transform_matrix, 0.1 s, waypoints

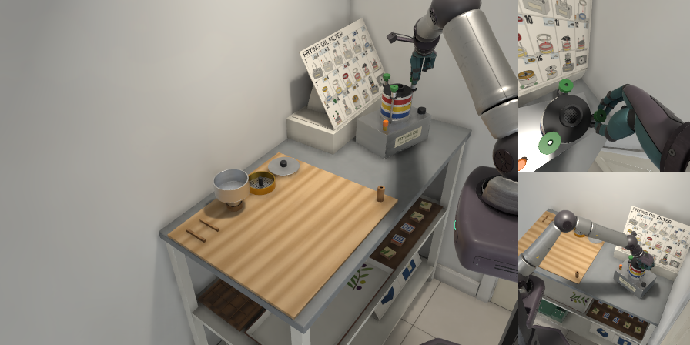R 352 -614 1109, 0 1 -100, 11 -99 -1, 22, tips 15 28 124, 24 66 126, 6 65 125, -10 40 66, -21 39 59. Base. Camera 197 854 1769, 39 -71 -59, -90 -42 -8
matrix: 0.994 0.105 -0.002 0.352 0.105 -0.994 0.013 -0.614 0.000 -0.013 -1.000 1.109; gripper: 0.022; thumb: 0.015 0.028 0.124; index: 0.024 0.066 0.126; middle: 0.006 0.065 0.125; ring: -0.010 0.040 0.066; little: -0.021 0.039 0.059
base: 0.000 0.000 0.000

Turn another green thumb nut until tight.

matrix: 0.981 -0.196 0.000 0.354 -0.196 -0.981 0.007 -0.614 -0.001 -0.007 -1.000 1.110; gripper: 0.005; thumb: 0.015 0.034 0.122; index: 0.023 0.063 0.124; middle: 0.006 0.063 0.124; ring: -0.010 0.040 0.065; little: -0.021 0.040 0.058
base: 0.000 0.000 0.001
